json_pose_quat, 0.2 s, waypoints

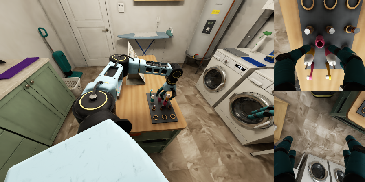R 565 -71 287, 0 0 -100, 0 100 0, 112, tips 19 -66 131, 19 66 131, -19 66 131, -19 -66 131. L 503 335 90, 0 0 -100, -88 47 0, 38, tips 19 27 131, 19 -27 131, -19 -64 131, -19 63 131. Base. Head 59 45. Camera 97 71 595, 36 60 -71, 86 -52 0
{"right": {"position": [0.565, -0.071, 0.287], "rotation": [0.001, -0.001, -1.000, 0.001], "gripper": 0.112, "thumb": [0.019, -0.066, 0.131], "index": [0.019, 0.066, 0.131], "middle": [-0.019, 0.066, 0.131], "ring": [-0.019, -0.066, 0.131]}, "left": {"position": [0.503, 0.335, 0.090], "rotation": [0.000, -0.513, 0.858, 0.000], "gripper": 0.038, "thumb": [0.019, 0.027, 0.131], "index": [0.019, -0.027, 0.131], "middle": [-0.019, -0.064, 0.131], "ring": [-0.019, 0.063, 0.131]}, "base": [0.000, 0.000, 0.000], "head": [1.027, 0.793]}

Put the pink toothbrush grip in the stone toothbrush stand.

{"right": {"position": [0.566, -0.071, 0.286], "rotation": [0.001, -0.001, -1.000, 0.000]}, "left": {"position": [0.503, 0.335, 0.091], "gripper": 0.035, "thumb": [0.019, 0.026, 0.131], "index": [0.019, -0.026, 0.131], "middle": [-0.019, -0.063, 0.131]}}
